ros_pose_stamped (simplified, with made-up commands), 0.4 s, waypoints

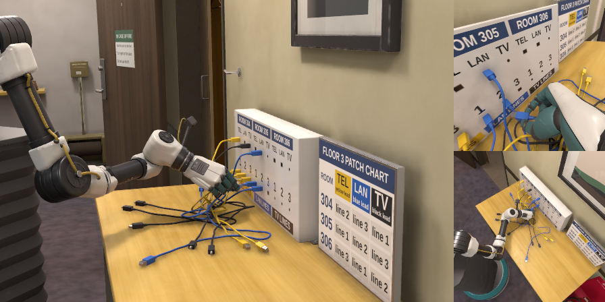R 476 -483 78, 72 -20 -67, -29 -96 -2, 3, tips 15 34 124, 16 59 125, 7 45 62, -10 43 56, -22 41 51. Base. Camera -933 -1306 496, 84 50 -19, 51 -86 -2
pose: {position: {x: 0.4761, y: -0.4829, z: 0.0779}, orientation: {x: 0.903, y: -0.137, z: 0.404, w: 0.051}}
gripper: {position: 0.0031}
thumb: {thumb_x: 0.0152, thumb_y: 0.0339, thumb_z: 0.1241}
index: {index_x: 0.0162, index_y: 0.0587, index_z: 0.1254}
middle: {middle_x: 0.0068, middle_y: 0.0452, middle_z: 0.0622}
ring: {ring_x: -0.0104, ring_y: 0.0432, ring_z: 0.0556}
little: {little_x: -0.0217, little_y: 0.0414, little_z: 0.0507}
base: {forward: 0.0000, left: 0.0000, turn_left: 0.000}

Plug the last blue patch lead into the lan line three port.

pose: {position: {x: 0.4815, y: -0.5040, z: 0.0757}, orientation: {x: 0.870, y: -0.270, z: 0.396, w: 0.115}}
gripper: {position: 0.0000}
thumb: {thumb_x: 0.0162, thumb_y: 0.0471, thumb_z: 0.1200}
index: {index_x: 0.0179, index_y: 0.0461, index_z: 0.1208}
middle: {middle_x: 0.0068, middle_y: 0.0452, middle_z: 0.0621}
ring: {ring_x: -0.0102, ring_y: 0.0427, ring_z: 0.0557}
little: {little_x: -0.0213, little_y: 0.0413, little_z: 0.0507}
